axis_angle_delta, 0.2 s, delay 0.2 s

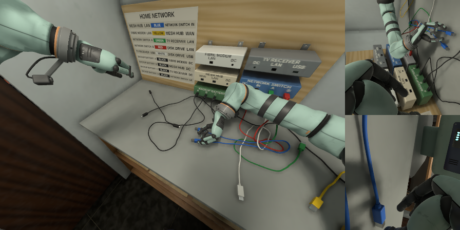R 509 29 36, -7 73 -68, -99 -10 0, 16, tips 13 20 104, 13 60 105, 6 36 62. L 514 264 271, 66 2 -75, -3 100 -1, 15, tips 13 -20 104, 13 -59 105, 5 -36 62. Base. Head 17 27. Camera 246 28 414, 67 25 -70, 27 -96 -9

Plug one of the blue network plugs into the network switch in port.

right position: -0.1 -0.1 -2.4; gripper: 1.6; thumb: 0.0 0.1 0.0; index: 0.0 0.0 0.0; middle: 0.0 0.1 -0.1
left position: 0.0 0.0 0.0; thumb: 0.1 0.1 0.0; index: 0.0 0.0 0.0; middle: 0.0 0.0 0.0
base: 0.0 0.0 0.0
